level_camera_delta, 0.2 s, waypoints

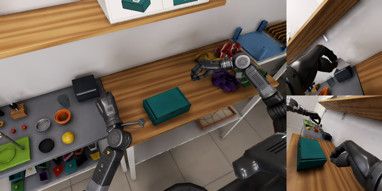R 268 687 612, -51 85 -8, -85 -49 18, 0, tips 15 41 124, 23 50 125, 7 50 125, -9 42 61, -21 40 55. L -150 660 467, -32 60 73, 24 80 -55, 0, tips 15 -43 123, 23 -54 125, 7 -55 124, -11 -42 56, -22 -42 51. Base. Camera 833, 1 81 59, 100 -1 0

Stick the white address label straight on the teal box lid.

R486504496500500500501t500504499i500499499m500499499r500499500l500500500 L559500489503499501500t500494498i499503499m500503498r501501500l501501501 B500499500
